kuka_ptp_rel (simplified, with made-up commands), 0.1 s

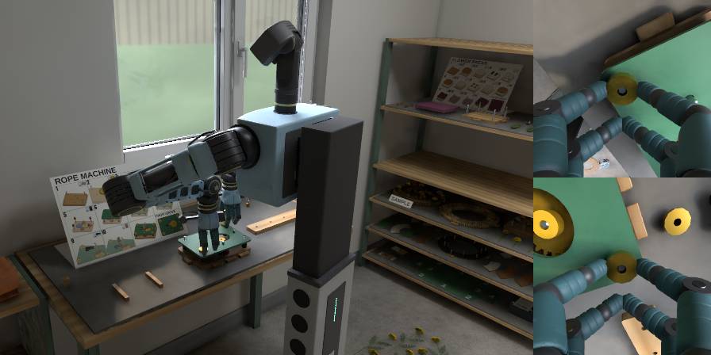R joints 72 39 -106 119 -116 74 -63, 339 -101 78, 0 0 -100, 85 -52 0, 22, tips 19 -20 130, 19 19 131, -19 6 127, -19 -5 127. L joints 59 42 -100 131 -127 81 56, 261 89 78, -1 -3 -100, 79 -61 1, 21, tips 19 19 130, 19 -19 131, -19 -5 127, -19 5 127. Torso joints 763. Base. Camera -686 1075 820, 56 -76 -34, -79 -61 4

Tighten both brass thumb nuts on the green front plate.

R: PTP_REL {A1 -1.85, A2 -0.44, A3 1.68, A4 0.02, A5 -0.91, A6 1.38, A7 12.72}
R: GRIP(7.3)
L: PTP_REL {A1 2.04, A2 0.12, A3 -2.12, A4 0.27, A5 0.72, A6 -1.05, A7 -12.17}
L: GRIP(6.9)
